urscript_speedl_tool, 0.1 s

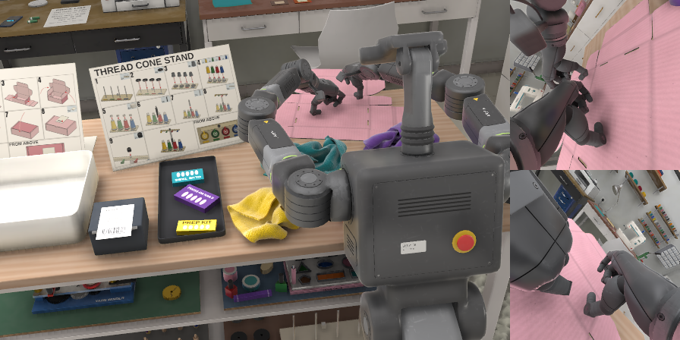R 279 829 1687, 4 95 32, -31 -29 90, 30, tips 16 16 107, 16 78 107, 6 44 75, -10 41 66, -22 39 60. L 186 853 1597, 2 97 26, -88 14 -45, 29, tips 16 -16 107, 16 -78 107, 6 -44 74, -10 -40 66, -21 -39 59. Base. Camera 856, -3 56 83, 100 5 0

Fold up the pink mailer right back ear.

speedl(in_tool([0.013, -0.002, 0.025, -0.02, 0.00, 0.03]), a=5) # right
rq_move(177) # right
set_thumb([0.000, 0.000, 0.000]) # right
set_index([0.000, 0.000, 0.000]) # right
set_middle([0.000, 0.000, 0.000]) # right
set_ring([0.000, 0.000, 0.000]) # right
set_little([0.000, 0.000, 0.000]) # right
speedl(in_tool([0.000, 0.000, 0.000, 0.00, 0.00, 0.00]), a=5) # left
rq_move(175) # left
set_thumb([0.000, 0.000, 0.000]) # left
set_index([0.000, 0.000, 0.000]) # left
set_middle([0.000, 0.000, 0.000]) # left
set_ring([0.000, 0.000, 0.000]) # left
set_little([0.000, 0.000, 0.000]) # left
set_base([0.000, 0.000, 0.00])
